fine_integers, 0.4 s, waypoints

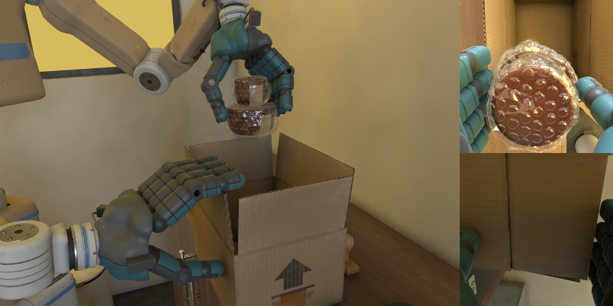R 610 32 191, 57 81 -11, 7 9 99, 146, tips 0 -88 180, 43 84 184, 14 84 184, -14 84 184, -43 84 184. L 577 271 329, 27 -26 -93, -70 -71 0, 99, tips 0 62 180, 43 -63 183, 14 -63 183, -14 -63 183, -43 -63 183. Camera 866 -414 472, -42 85 -31, 90 43 -4
61045,3173,19135,6411,19873,17794,14589,0,-8764,18040,4273,8405,18372,1424,8405,18372,-1424,8405,18372,-4273,8405,18372,57712,27139,32855,27262,-11209,5297,9912,0,6210,17982,4273,-6282,18333,1424,-6282,18333,-1424,-6291,18332,-4273,-6276,18333

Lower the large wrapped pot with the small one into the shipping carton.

61185,3451,18356,6409,19941,17698,14598,0,-8716,18102,4273,8406,18396,1424,8406,18396,-1424,8406,18396,-4273,8406,18396,58595,25078,32435,27166,-11317,5402,8444,0,3410,17780,4273,-4989,18332,1424,-4920,18335,-1424,-4928,18335,-4273,-4995,18333
